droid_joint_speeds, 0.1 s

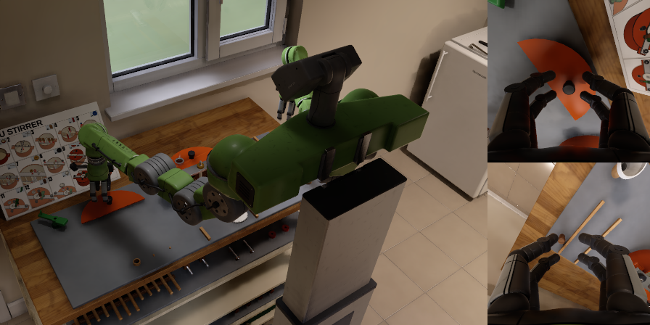R joints 22 25 65 20 124 143 -27, 581 -402 201, 0 0 -100, -63 78 0, 30, tips 19 -23 147, 18 23 147, -18 23 147, -18 -23 147. L joints 13 46 27 17 144 110 -78, 663 333 75, -1 1 -100, 87 -50 -1, 40, tips 18 28 146, 18 -28 147, -18 -28 147, -18 28 147. Torso joints 732. Base. Camera -630 734 1367, 60 -47 -65, -57 -82 7

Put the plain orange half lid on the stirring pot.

[0.00, 0.01, -0.01, 0.00, 0.00, 0.00, 0.01, 0.76, 0.000, 0.000, 0.000, 0.000, 0.000, 0.000, 0.000, 0.000, 0.000, 0.000, 0.000, 0.000, 0.02, 0.16, -0.38, 0.00, 0.21, -0.26, 0.02, 0.68, 0.000, 0.000, 0.000, 0.000, 0.000, 0.000, 0.000, 0.000, 0.000, 0.000, 0.000, 0.000, 0.000, 0.000, 0.000, 0.00]
